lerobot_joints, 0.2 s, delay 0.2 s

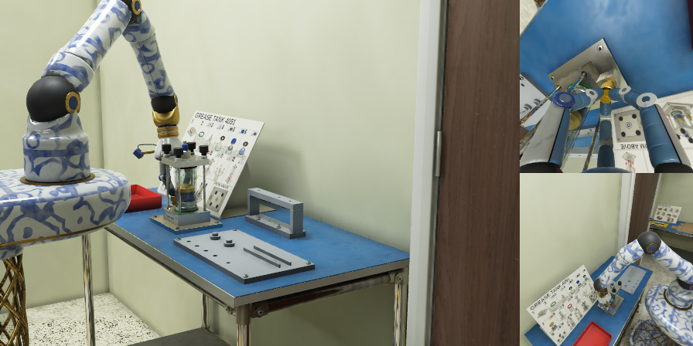R joints -34 44 3 103 -18 42 20, 438 221 70, 0 -22 -98, 86 50 -11, 9, tips 0 -13 146, 10 7 144, -11 5 146. Torso joints 582. Base. Camera -327 -1491 472, 51 84 -19, 85 -52 0
{"j1.pos": -34.2, "j2.pos": 44.3, "j3.pos": 2.6, "j4.pos": 102.5, "j5.pos": -18.2, "j6.pos": 42.3, "j7.pos": 20.0, "grip.pos": 6, "thumb_x.pos": 0.0, "thumb_y.pos": -13.2, "thumb_z.pos": 145.8, "index_x.pos": 9.9, "index_y.pos": 6.5, "index_z.pos": 144.1, "middle_x.pos": -11.1, "middle_y.pos": 5.2, "middle_z.pos": 145.8, "t1.pos": 581.5, "forward.pos": 0.0, "left.pos": 0.0, "turn_left.pos": 0.0}

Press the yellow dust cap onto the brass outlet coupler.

{"j1.pos": -34.1, "j2.pos": 43.6, "j3.pos": 2.8, "j4.pos": 102.8, "j5.pos": -17.9, "j6.pos": 42.8, "j7.pos": 19.7, "grip.pos": 5, "thumb_x.pos": 0.0, "thumb_y.pos": 6.9, "thumb_z.pos": 133.9, "index_x.pos": -10.9, "index_y.pos": -7.2, "index_z.pos": 129.4, "middle_x.pos": 13.8, "middle_y.pos": -8.1, "middle_z.pos": 128.4, "t1.pos": 581.0, "forward.pos": 0.0, "left.pos": 0.2, "turn_left.pos": 0.0}
